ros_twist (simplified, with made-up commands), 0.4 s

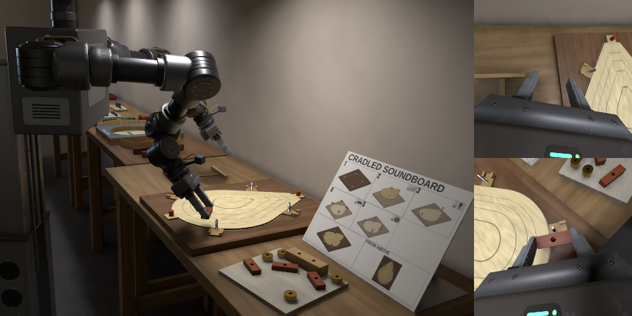R 457 -97 94, 61 -11 -79, -18 -98 0, 65. L 532 401 154, 60 8 -80, 13 -99 0, 56. Base. Camera 449 -1391 593, 7 96 -26, 100 -6 4

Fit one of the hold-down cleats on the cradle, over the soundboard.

right_twist: {linear: {x: 0.000, y: -0.001, z: -0.004}, angular: {x: 0.00, y: 0.00, z: 0.00}}
right_gripper: {position: 0.055}
left_twist: {linear: {x: 0.000, y: 0.000, z: 0.000}, angular: {x: 0.00, y: 0.00, z: 0.00}}
left_gripper: {position: 0.056}
cmd_vel: {linear: {x: 0.000, y: 0.000}, angular: {z: 0.000}}
